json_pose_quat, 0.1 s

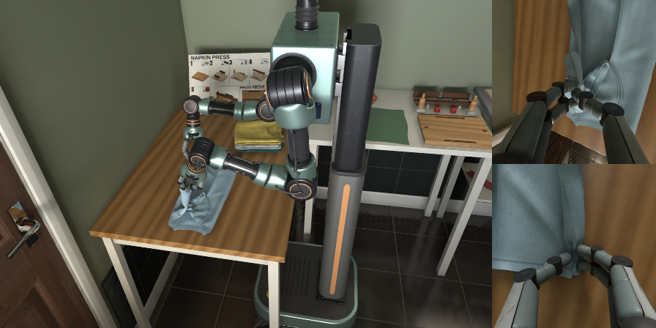R 515 -126 797, 1 24 -97, 97 22 6, 7, tips 0 -12 142, 12 12 144, -12 12 144. L 434 161 884, 42 -26 -87, -91 -6 -42, 0, tips 0 4 144, 12 -5 148, -12 4 144. Base. Camera -28 1102 1740, 20 -77 -60, -98 -21 -5
{"right": {"position": [0.515, -0.126, 0.797], "rotation": [0.071, -0.618, -0.777, -0.098], "gripper": 0.007, "thumb": [0.000, -0.012, 0.142], "index": [0.012, 0.012, 0.144], "middle": [-0.012, 0.012, 0.144]}, "left": {"position": [0.434, 0.161, 0.884], "rotation": [0.058, -0.685, 0.683, -0.247], "gripper": 0.000, "thumb": [0.000, 0.004, 0.144], "index": [0.012, -0.005, 0.148], "middle": [-0.012, 0.004, 0.144]}, "base": [0.000, 0.000, 0.000]}

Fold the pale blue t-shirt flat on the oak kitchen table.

{"right": {"position": [0.512, -0.127, 0.794], "rotation": [0.073, -0.618, -0.777, -0.097], "gripper": 0.000, "thumb": [0.000, 0.006, 0.133], "index": [0.012, -0.003, 0.138], "middle": [-0.012, -0.003, 0.138]}, "left": {"thumb": [0.000, -0.011, 0.136], "index": [0.012, 0.011, 0.140], "middle": [-0.012, 0.010, 0.140]}}
